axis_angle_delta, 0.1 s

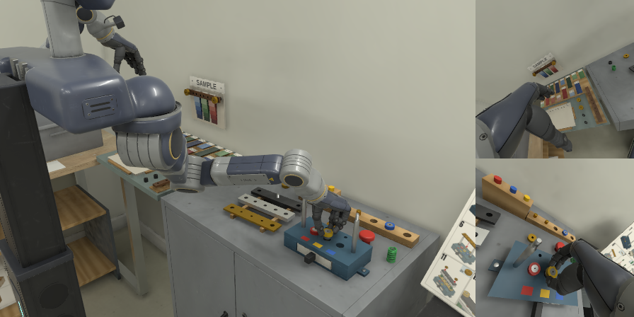R 485 -345 975, 1 -2 -100, 97 -24 1, 20, tips 15 29 124, 24 63 125, 6 64 125, -10 43 56, -22 42 51. L 323 331 1303, 0 -1 -100, -97 -26 0, 96, tips 15 12 123, 21 -106 124, 4 -106 125, -13 -107 122, -28 -104 102. Base. Camera -254 -840 1555, 60 69 -40, 74 -67 -2

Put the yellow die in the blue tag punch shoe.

right position: -0.1 0.0 -0.4; rotation: -0.58 -0.80 -0.16 0.4; gripper: 0.5; thumb: -0.1 1.4 -0.4; index: -0.1 -0.6 -0.2; middle: 0.0 -0.8 -0.3; ring: 0.0 -0.1 0.0; little: 0.1 -0.1 0.0
left position: 0.0 0.0 0.0
base: 0.0 0.0 0.0
